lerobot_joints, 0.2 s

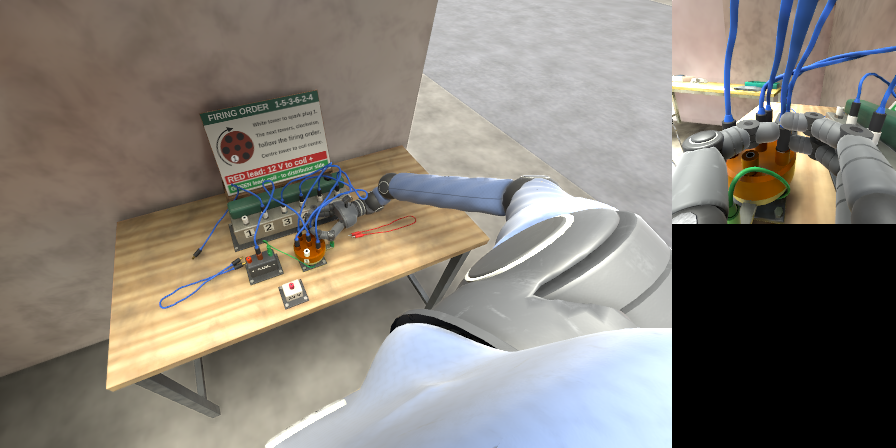R joints 22 59 -48 76 -40 66 110, 666 -375 126, 16 99 1, 99 -16 0, 3, tips 0 -16 159, 15 5 159, -15 16 161. Torso joints 938. Base. Head -38 50. Camera 116 -59 899, 50 -40 -77, -62 -78 0
{"j1.pos": 22.0, "j2.pos": 58.9, "j3.pos": -48.0, "j4.pos": 76.4, "j5.pos": -39.6, "j6.pos": 66.2, "j7.pos": 109.8, "grip.pos": 2, "thumb_x.pos": 0.0, "thumb_y.pos": -15.6, "thumb_z.pos": 158.7, "index_x.pos": 15.2, "index_y.pos": 5.0, "index_z.pos": 158.8, "middle_x.pos": -15.2, "middle_y.pos": 15.6, "middle_z.pos": 160.8, "t1.pos": 937.9, "forward.pos": 0.0, "left.pos": 0.0, "turn_left.pos": 0.0, "pan.pos": -38.3, "tilt.pos": 49.8}

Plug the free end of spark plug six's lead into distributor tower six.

{"j1.pos": 22.1, "j2.pos": 58.8, "j3.pos": -48.2, "j4.pos": 76.2, "j5.pos": -39.7, "j6.pos": 66.4, "j7.pos": 109.7, "grip.pos": 0, "thumb_x.pos": 0.0, "thumb_y.pos": 1.4, "thumb_z.pos": 147.7, "index_x.pos": 15.2, "index_y.pos": -6.0, "index_z.pos": 151.8, "middle_x.pos": -15.2, "middle_y.pos": -0.4, "middle_z.pos": 151.8, "t1.pos": 938.3, "forward.pos": -0.1, "left.pos": 0.0, "turn_left.pos": 0.0, "pan.pos": -38.3, "tilt.pos": 49.8}
